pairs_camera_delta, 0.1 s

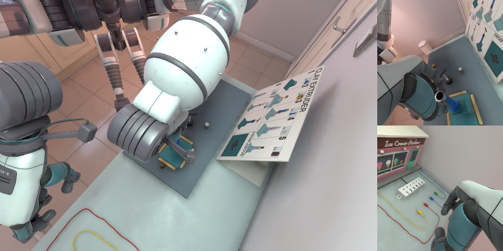R -273 161 383, -6 47 88, -38 81 -46, 18, tips 24 32 133, 26 85 135, 8 54 93. L -43 29 568, -6 47 88, -33 82 -46, 20, tips 23 -37 153, 35 -79 154, 9 -78 155. Camera 689, 6 -47 -88

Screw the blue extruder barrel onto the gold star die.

R: position x=+0 y=+0 z=+0 grip=+1 thumb thumb_x=+0 thumb_y=+0 thumb_z=+0 index index_x=-1 index_y=+0 index_z=+0 middle middle_x=+0 middle_y=+0 middle_z=+0 | L: position x=+1 y=+0 z=+0 rotation rx=+1.1 ry=-8.4 rz=-15.9 grip=+6 thumb thumb_x=-1 thumb_y=+4 thumb_z=+0 index index_x=+0 index_y=-4 index_z=+0 middle middle_x=+0 middle_y=-6 middle_z=+0
